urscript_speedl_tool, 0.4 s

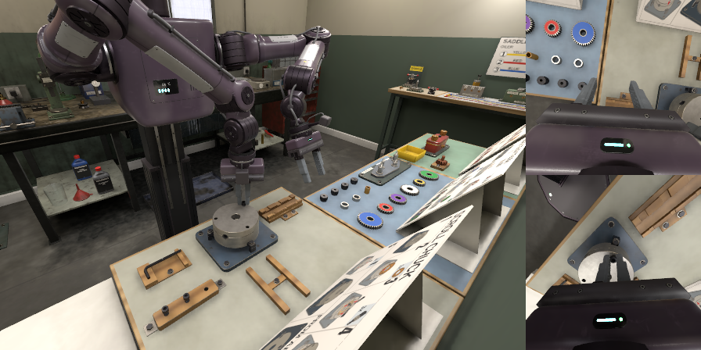R -50 414 585, 0 100 0, 100 0 5, 11. L 158 372 657, 32 88 -34, -73 0 -68, 60. Base. Camera 1375, 1 49 87, 100 -1 0

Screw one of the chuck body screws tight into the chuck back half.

speedl(in_tool([0.002, 0.001, 0.001, 0.01, -0.01, 1.53]), a=5) # right
rq_move(254) # right
speedl(in_tool([0.000, 0.000, 0.000, 0.00, 0.00, 0.00]), a=5) # left
rq_move(116) # left
set_base([0.000, 0.000, 0.000])
